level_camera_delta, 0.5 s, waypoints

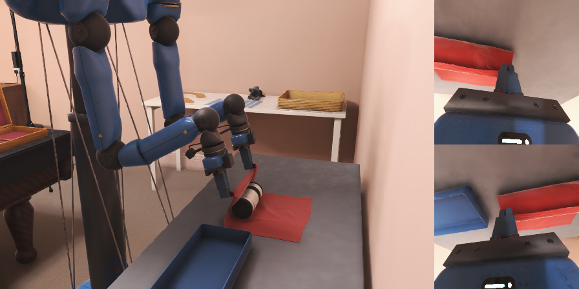R 20 462 1027, 23 97 -9, 35 1 94, 2. L 109 463 1264, 23 97 -8, 35 -1 94, 3. Base. Camera 568, 0 29 96, 100 1 0

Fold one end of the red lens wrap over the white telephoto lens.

R553529478508500522498 L554530481508500522497 B500500500
